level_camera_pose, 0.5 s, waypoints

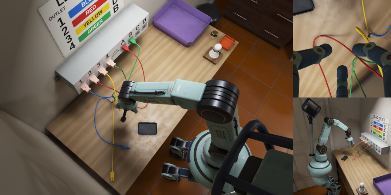R -51 999 380, -7 98 17, -73 -16 66, 36, tips 0 -26 147, 23 13 147, -22 13 147. Base. Camera 1978, 4 92 39, 100 -4 0
R487750345493598517427484566036t500500500i500500500m500500500 B500500500

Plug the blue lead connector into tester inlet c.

R482765321540591488423540550036i501500500
